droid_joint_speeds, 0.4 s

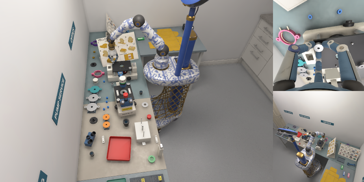R joints 12 33 -8 101 6 46 -164, 509 -146 962, 0 0 -100, -78 62 0, 24, tips 0 -19 147, 17 10 147, -18 11 147. Torso joints 592. Base. Camera 469 1276 2093, -9 -66 -75, -99 13 0

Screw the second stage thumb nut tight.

[-0.32, 0.04, -0.43, 0.00, 0.34, 0.03, 1.77, 0.96, 0.000, 0.065, -0.033, -0.062, -0.034, -0.046, 0.063, -0.039, -0.047, 0.000, 0.000, 0.000, 0.000]
